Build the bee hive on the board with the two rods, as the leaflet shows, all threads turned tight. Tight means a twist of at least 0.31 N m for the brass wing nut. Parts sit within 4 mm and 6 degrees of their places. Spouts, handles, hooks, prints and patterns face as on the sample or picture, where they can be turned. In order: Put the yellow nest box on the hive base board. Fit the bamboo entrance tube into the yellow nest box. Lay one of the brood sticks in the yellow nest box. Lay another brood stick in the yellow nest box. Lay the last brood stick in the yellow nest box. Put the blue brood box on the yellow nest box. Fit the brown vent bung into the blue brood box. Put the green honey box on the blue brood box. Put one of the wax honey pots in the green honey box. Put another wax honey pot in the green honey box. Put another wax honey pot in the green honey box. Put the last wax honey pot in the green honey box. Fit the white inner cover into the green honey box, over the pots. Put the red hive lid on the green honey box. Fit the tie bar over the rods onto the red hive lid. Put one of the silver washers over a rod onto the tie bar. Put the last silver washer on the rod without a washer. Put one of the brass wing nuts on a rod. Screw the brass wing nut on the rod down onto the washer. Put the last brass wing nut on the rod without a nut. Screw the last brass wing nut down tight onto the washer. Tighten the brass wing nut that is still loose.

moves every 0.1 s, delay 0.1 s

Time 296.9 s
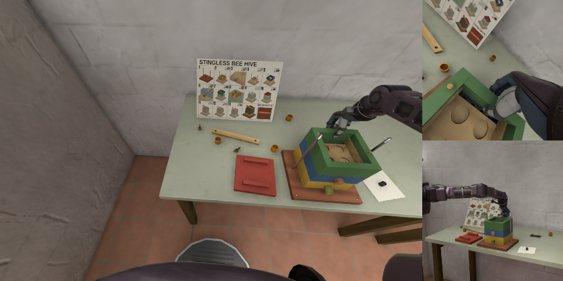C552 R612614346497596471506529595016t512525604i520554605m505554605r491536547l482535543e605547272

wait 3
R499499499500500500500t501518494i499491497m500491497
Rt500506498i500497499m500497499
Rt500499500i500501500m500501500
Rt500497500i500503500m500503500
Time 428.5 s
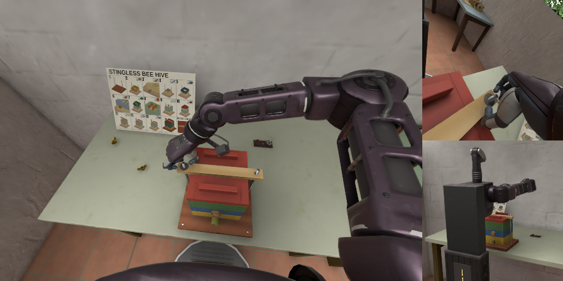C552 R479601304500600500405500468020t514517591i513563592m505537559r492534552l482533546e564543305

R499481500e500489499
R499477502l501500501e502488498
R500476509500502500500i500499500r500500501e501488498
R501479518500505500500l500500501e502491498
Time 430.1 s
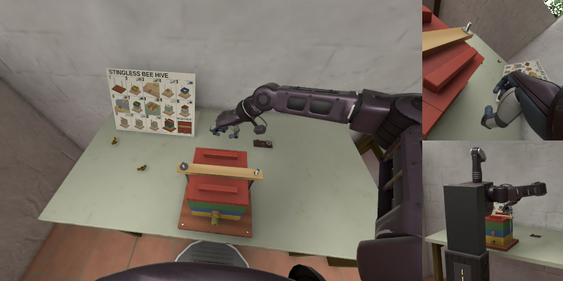C552 R513608337498600500402498521018t514518591i514561592m505537562r492534556l482533550e586549294

R542526519501515500500
R542526519501514500500
R541528519501515500500
R541528519501515500500
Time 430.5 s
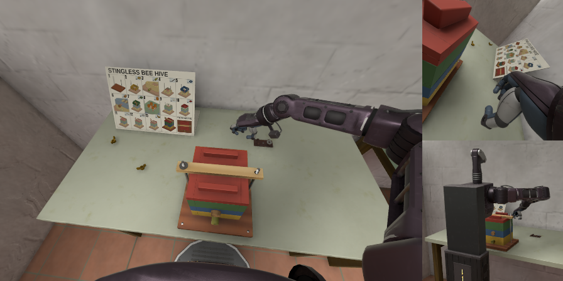C552 R530618345497600501409497541018t514518591i514561592m505537562r492534556l482533550e592553288

R541527519501515500500e503516493
R542526519500515500500e500515495
R541527519501515500500e497518498
R541528520501515500500e495522498
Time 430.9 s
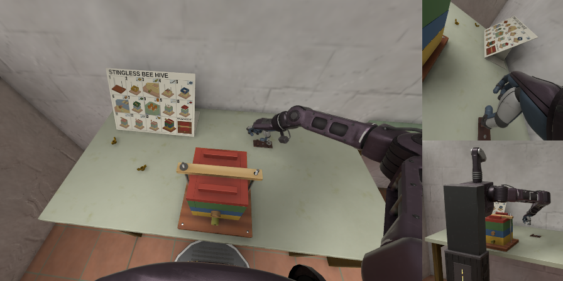C552 R550633355497600501422497562018t514518591i514561592m505537562r492534556l482533550e593564285

R540526519501514500500e492522500
R535523517501512500500e488521504
R528519514501509500500
R520513510500505499500
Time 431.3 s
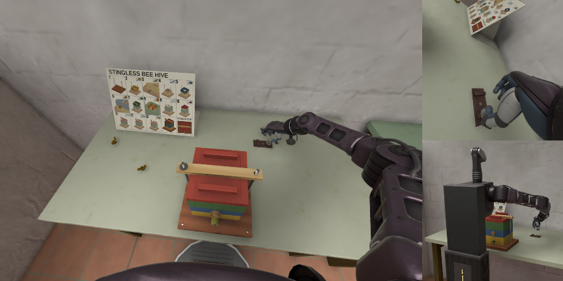C552 R565643362497600503433496575018t514518591i514561592m505537562r492534556l482533550e590571286

R512508505500502499500
R505503502
R501500500
hold
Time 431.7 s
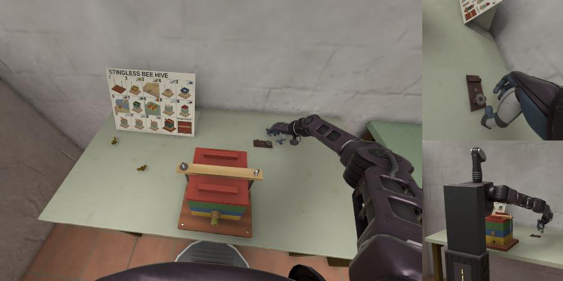C552 R572647365497600503437496578018t514518591i514561592m505537562r492534556l482533550e585576287

hold
hold
R494509499501501500500
R490518499
R490519499
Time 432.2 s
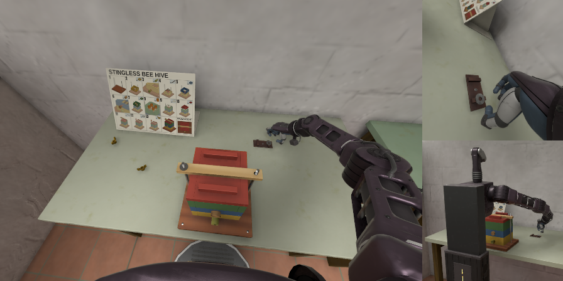C552 R571648365497600503437496578018t514518591i514561592m505537562r492534556l482533550e585577288

R493515499
R496510499
R498506499
hold
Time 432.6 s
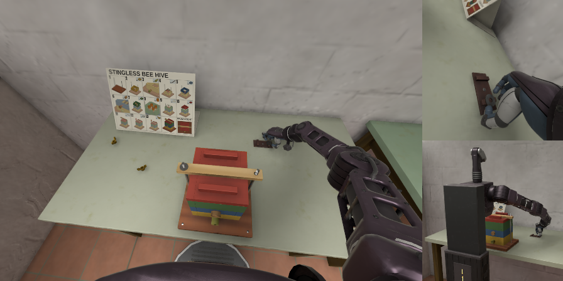C552 R569656365497600504438495578018t514518591i514561592m505537562r492534556l482533550e579582289

hold
hold
R500498499t501511500i501489500
R499497499t500502499i500497499
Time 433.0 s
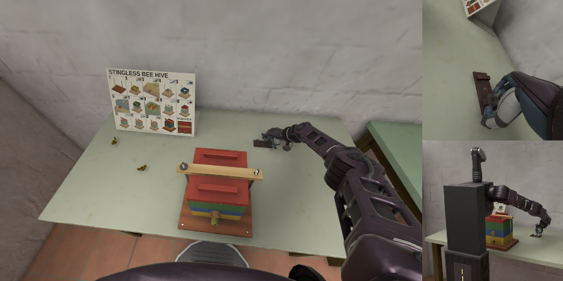C552 R568656365497600504438495578015t514520591i514558592m505537562r492534556l482533550e579582289

Rt501503500i501496500
R499499499t500498499i500498499
Rt500501499i501495499m500500498r500500498l501500499
Rm500500497l501500498
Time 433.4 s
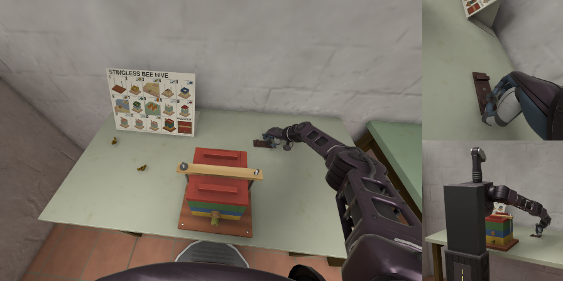C552 R568656365497600504438495578011t514522590i514555592m505537562r492534555l482533550e579582289

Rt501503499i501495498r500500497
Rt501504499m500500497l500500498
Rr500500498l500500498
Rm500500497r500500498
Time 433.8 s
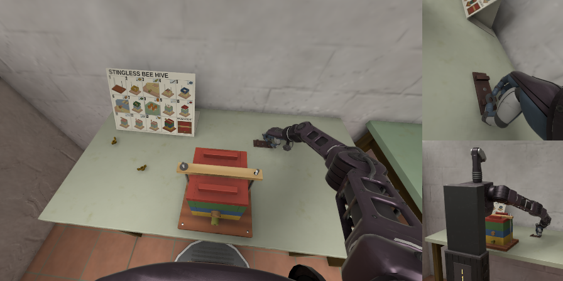C552 R568656365497600504438495578011t515522591i515554591m505537558r492534552l482533547e579582289

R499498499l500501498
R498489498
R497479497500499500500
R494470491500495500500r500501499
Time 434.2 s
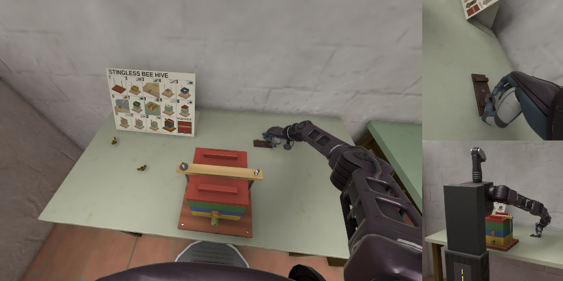C552 R568652364497600504437495578010t515523591i515554592m505537556r492534551l482534545e583579287

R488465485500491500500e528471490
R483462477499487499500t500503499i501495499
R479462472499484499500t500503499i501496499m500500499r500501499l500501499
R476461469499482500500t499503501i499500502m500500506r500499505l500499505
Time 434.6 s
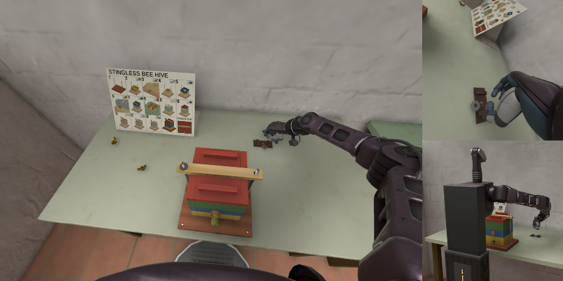C552 R562637356498600503425496566004t515526589i516548590m505537556r492535550l482534545e595566283

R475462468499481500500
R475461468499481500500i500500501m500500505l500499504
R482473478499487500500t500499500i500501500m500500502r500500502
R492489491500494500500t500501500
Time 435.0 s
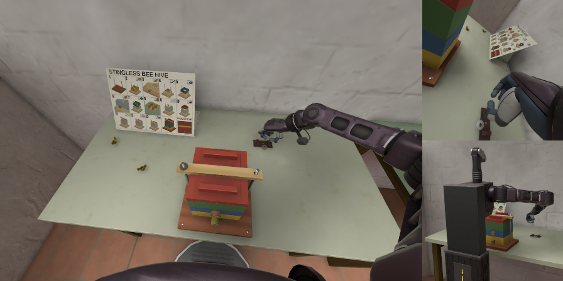C552 R554623345498600502412497548002t514528590i515549591m505537562r492534555l482533550e600560279

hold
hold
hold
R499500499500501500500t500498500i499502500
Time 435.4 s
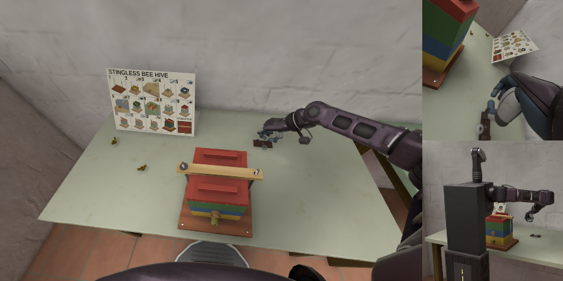C552 R553622344497600502411497545001t514529590i515550591m505537562r492534556l482533550e601559278

R501504502500507500500t499489500i498511500
R504509504500515500500
R505512506500519499500t500492500
R505512506500519499500
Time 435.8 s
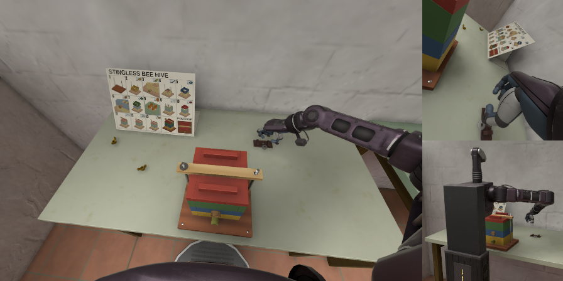C552 R555626346498600502420497560017t514519590i514560591m505537562r492534556l482533550e601559277

R504512506500518499500i500501500
R505512506500518500500
R505512506500519500500e497494505
R505512506500519500500
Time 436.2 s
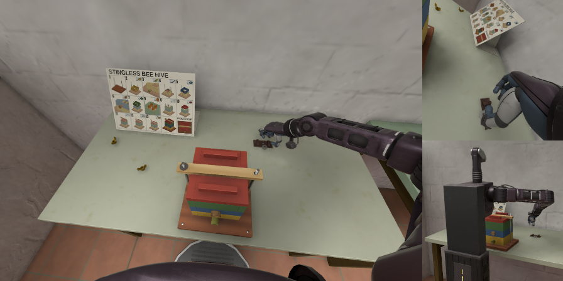C552 R557631349499600501439498579018t514518590i514561591m505537562r492534556l482533550e600558279

R504511506500519499500
R504512506499519500500
R505512506499519500500
R505512506500519500500
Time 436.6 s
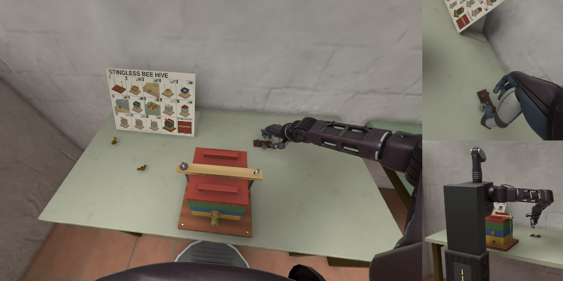C552 R560637352499600501462499593018t514518590i514561591m505537562r492534556l482533550e599560280

R505512507500519499500
R506511507500519500500
R506511506500519500500
R505512506500519500500
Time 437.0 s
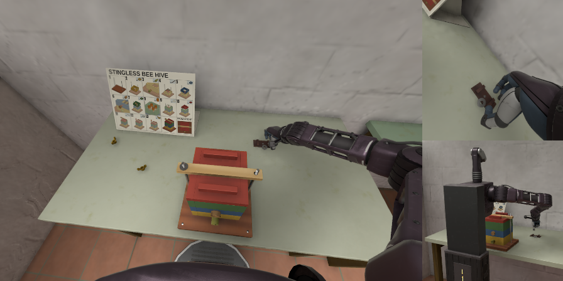C552 R562641354500600500485500599018t514518590i514561591m505537562r492534556l482533550e597565281

R505512506500516499500
R505512506500513499500
R504511505500509500500
R504509504500505500500
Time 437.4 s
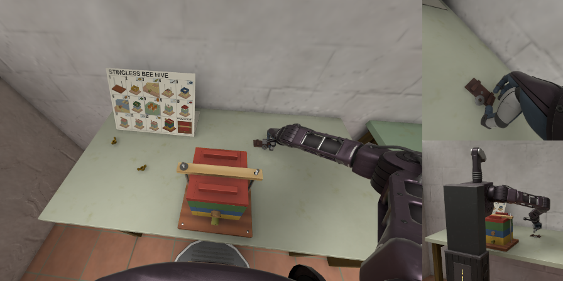C552 R565646357500600500507500600018t514518590i514561591m505537562r492534556l482533550e594571282

R502506503
hold
R499500500
R499500499
hold
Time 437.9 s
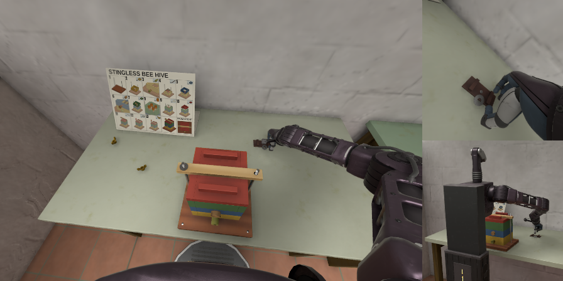C552 R565649359500600500510500600018t514518590i514561591m505537562r492534556l482533550e592573283

hold
hold
R496508501e495503504
R493517502e490508506
R493519503e488511506
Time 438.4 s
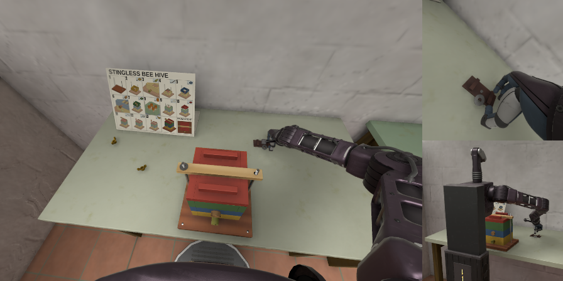C552 R565651359500600500510500600018t514518590i514561591m505537562r492534556l482533550e590574285

R495516502
R498510500
R498506497
R499502495
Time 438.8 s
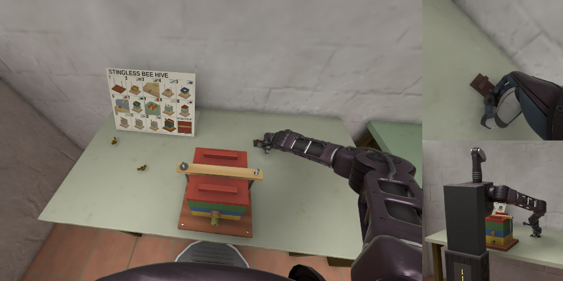C552 R563657360500600500510500600018t514518590i514561591m505537562r492534556l482533550e587577285

R499500493
R499500492
R498500492
R498499492500501500500
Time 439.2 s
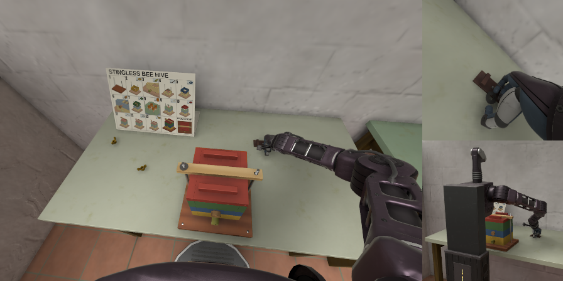C552 R563658358500600500510500600018t514518590i514561591m505537562r492534556l482533550e588578284

R498499491
R498500491
R498500492
R499500493
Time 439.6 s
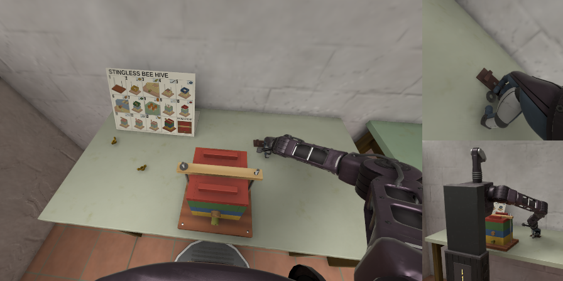C552 R563658354500600500511500599018t514518590i514561591m505537562r492534556l482533550e591578281

R499501494
R499501496
hold
hold
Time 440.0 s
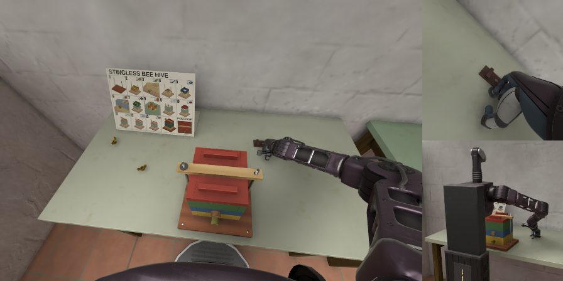C552 R563658352500600500511500599018t514518590i514561591m505537562r492534556l482533550e591578280

hold
R499499499
hold
R499499499
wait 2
R499500497
R499500495
R498500493
R498500492
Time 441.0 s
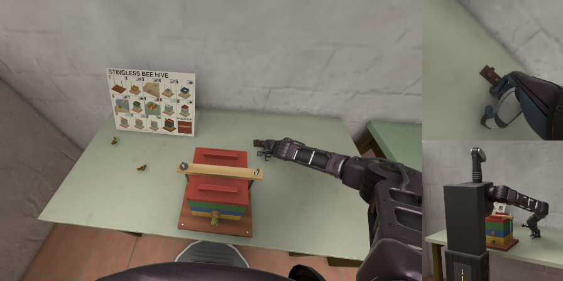C552 R562658351500600500511500599018t514518590i514561591m505537562r492534556l482533550e592578280

R498500491
R499499492
R498498492i500499500
R499497494
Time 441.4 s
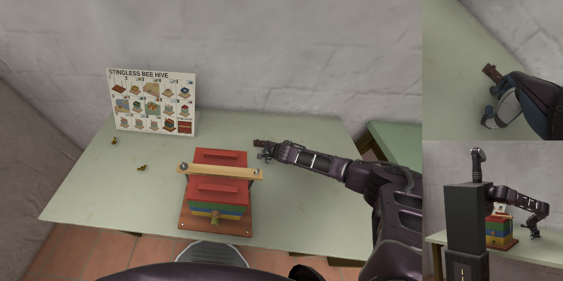C552 R562658348500600500511500599018t514518590i514561591m505537562r492534556l482533550e594579278

R500493498
R502489503
R504485506e503488504
R505484508
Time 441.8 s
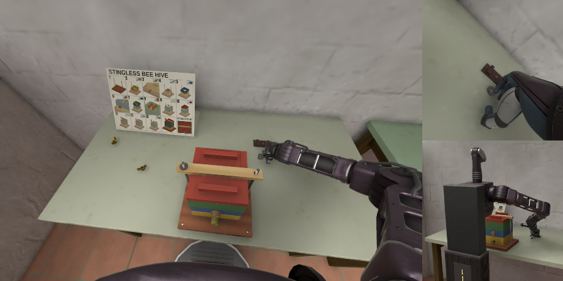C552 R563655348500600500511500599018t514518590i514561591m505537562r492534556l482533550e595576278

R504489506
R502495503
hold
hold
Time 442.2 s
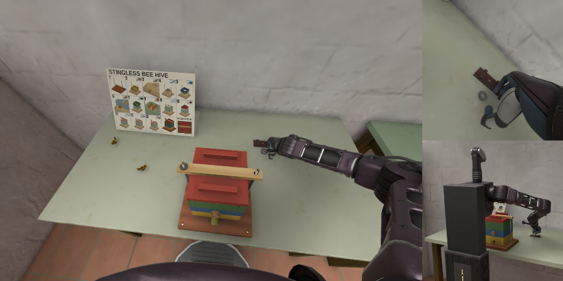C552 R564652350500600500511500599018t514518590i514561591m505537562r492534556l482533550e596574278

R499499499
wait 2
R498502501500493500500
R497505503500486500500
R496506503500482500500
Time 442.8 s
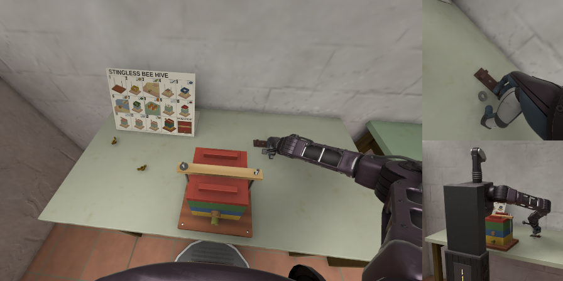C552 R564652350500600500501500600018t514518590i514561591m505537562r492534556l482533550e596573279

R496506503500482500500
R496505503500483500500
R495506503500483500500
R495506503500483500500
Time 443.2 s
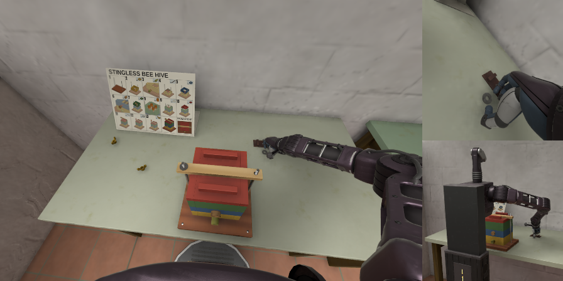C552 R563655352500600499476500597018t514518590i514561591m505537562r492534556l482533550e593571282

R496506503500484500500
R498505502501489500500
R500505502501494499500
R499504500
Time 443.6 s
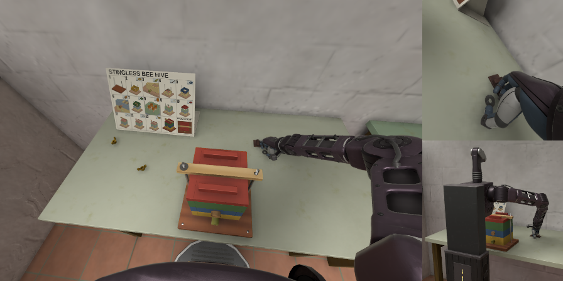C552 R562658353500600500460500592018t514518590i514561591m505537562r492534556l482533550e589566288

R499502499
R499502498
hold
R499500498500500500500
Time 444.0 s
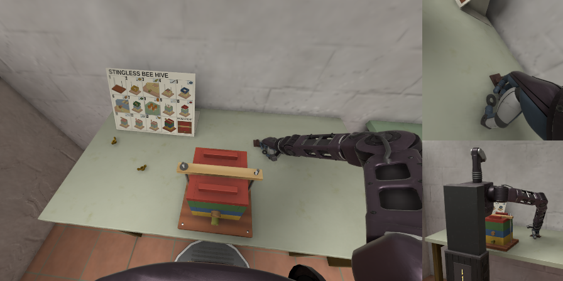C552 R562659353500600500459500591018t514518590i514561591m505537562r492534556l482533550e587565291

hold
R499500499t501506500i501495500
Rt500506500i500496500
Rt500503499i500497499m500500499r500500499l501500499
Rt500504498i501496498m500500497r500500497l501500498
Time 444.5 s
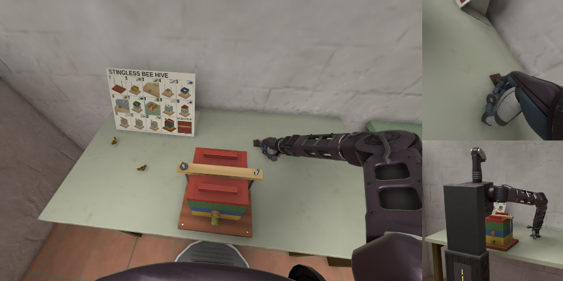C552 R562659353500600500459500591011t514523590i514557591m505537562r492534556l482533550e587565291

Ri501496499
Rt500504499m500500497r500500497l501500498
Ri500495499m500500497l501500498
Rt501505499r500500498
